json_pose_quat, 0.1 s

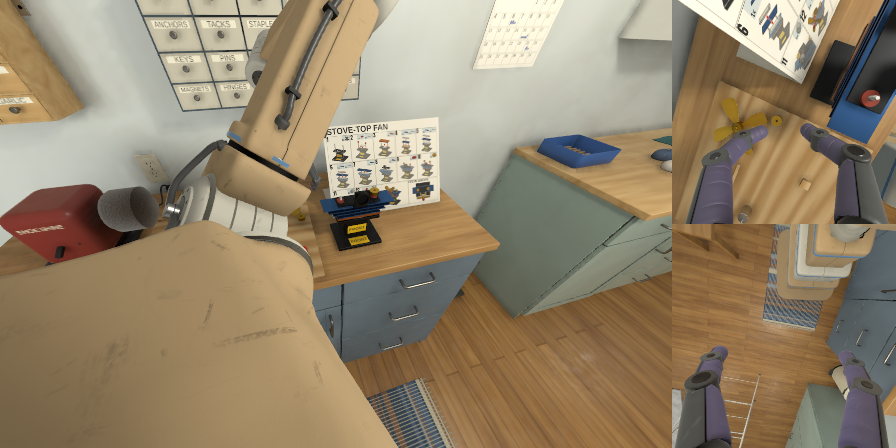R 295 -181 255, 0 0 -100, 0 100 0, 126, tips 0 -74 146, 0 74 147. L 218 622 176, 19 20 -96, 26 -96 -14, 37, tips 0 27 146, 0 -27 146. Base. Head 65 42. Camera 53 77 519, 31 67 -67, 91 -42 0
{"right": {"position": [0.295, -0.181, 0.255], "rotation": [0.001, -0.001, -1.000, 0.000], "gripper": 0.126, "thumb": [0.000, -0.074, 0.146], "index": [0.000, 0.074, 0.147]}, "left": {"position": [0.218, 0.622, 0.176], "rotation": [0.087, -0.983, -0.122, -0.105], "gripper": 0.037, "thumb": [0.000, 0.027, 0.146], "index": [0.000, -0.027, 0.146]}, "base": [0.000, 0.000, 0.000], "head": [1.134, 0.735]}

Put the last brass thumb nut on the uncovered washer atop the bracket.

{"left": {"position": [0.188, 0.629, 0.126], "rotation": [0.099, -0.947, -0.262, -0.157], "gripper": 0.038, "thumb": [0.000, 0.028, 0.146]}}
